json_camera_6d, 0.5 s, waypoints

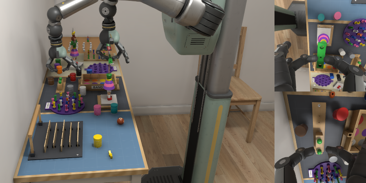R -416 -106 1597, 0 89 45, 97 -11 21, 23, tips 0 -21 129, 23 103 129, 0 20 131, -23 102 129. L -126 -151 1398, 1 89 46, -99 6 -10, 12, tips 0 17 129, 23 -78 145, 0 -13 131, -23 -80 144. Base. Camera 723, 5 -89 -44
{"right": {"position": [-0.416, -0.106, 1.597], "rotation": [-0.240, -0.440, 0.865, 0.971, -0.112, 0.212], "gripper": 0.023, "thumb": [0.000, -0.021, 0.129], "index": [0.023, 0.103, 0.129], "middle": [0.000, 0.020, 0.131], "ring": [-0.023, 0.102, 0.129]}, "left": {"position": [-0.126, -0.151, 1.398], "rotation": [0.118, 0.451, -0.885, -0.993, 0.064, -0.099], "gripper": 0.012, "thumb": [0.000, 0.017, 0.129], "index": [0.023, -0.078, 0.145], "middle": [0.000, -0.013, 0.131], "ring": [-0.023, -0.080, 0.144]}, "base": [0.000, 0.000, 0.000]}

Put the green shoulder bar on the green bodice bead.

{"right": {"position": [-0.416, -0.107, 1.597], "rotation": [-0.246, -0.440, 0.864, 0.969, -0.113, 0.218], "gripper": 0.024, "thumb": [0.000, -0.021, 0.128], "index": [0.023, 0.102, 0.128], "middle": [0.000, 0.020, 0.131], "ring": [-0.023, 0.103, 0.129]}, "left": {"position": [-0.132, -0.147, 1.398], "rotation": [0.122, 0.445, -0.887, -0.992, 0.070, -0.102], "gripper": 0.000, "thumb": [0.000, 0.013, 0.127], "index": [0.023, -0.078, 0.145], "middle": [0.000, -0.007, 0.128], "ring": [-0.023, -0.080, 0.145]}, "base": [0.000, 0.000, 0.000]}
